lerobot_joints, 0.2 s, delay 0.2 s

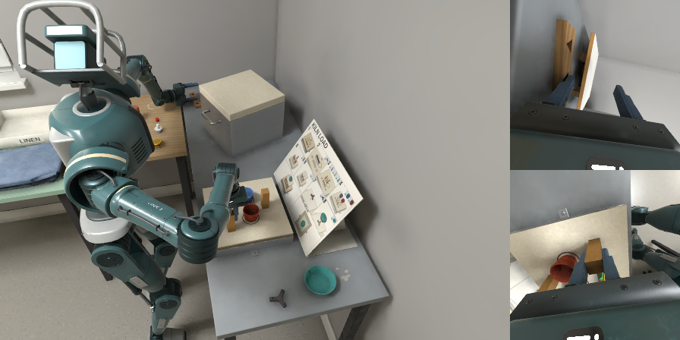R joints 93 49 -108 121 -97 75 -18, 374 -176 120, 0 1 -100, -100 -1 0, 25. L joints 61 77 -148 56 115 65 -70, 344 759 62, 91 38 -14, 15 0 99, 73. Torso joints 476. Base. Camera 289 -915 1038, 16 71 -69, 97 -22 0
{"right_j1.pos": 92.6, "right_j2.pos": 48.5, "right_j3.pos": -107.5, "right_j4.pos": 120.8, "right_j5.pos": -96.6, "right_j6.pos": 75.4, "right_j7.pos": -17.6, "right_grip.pos": 22, "left_j1.pos": 60.6, "left_j2.pos": 77.4, "left_j3.pos": -147.7, "left_j4.pos": 56.2, "left_j5.pos": 115.5, "left_j6.pos": 65.0, "left_j7.pos": -69.8, "left_grip.pos": 66, "t1.pos": 475.8, "forward.pos": 0.0, "left.pos": 0.0, "turn_left.pos": 0.0}

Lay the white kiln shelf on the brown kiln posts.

{"right_j1.pos": 92.0, "right_j2.pos": 48.4, "right_j3.pos": -107.8, "right_j4.pos": 120.6, "right_j5.pos": -97.3, "right_j6.pos": 75.0, "right_j7.pos": -17.6, "right_grip.pos": 0, "left_j1.pos": 60.8, "left_j2.pos": 77.4, "left_j3.pos": -147.8, "left_j4.pos": 56.3, "left_j5.pos": 115.2, "left_j6.pos": 64.4, "left_j7.pos": -69.9, "left_grip.pos": 67, "t1.pos": 475.6, "forward.pos": -0.1, "left.pos": 0.0, "turn_left.pos": 0.0}
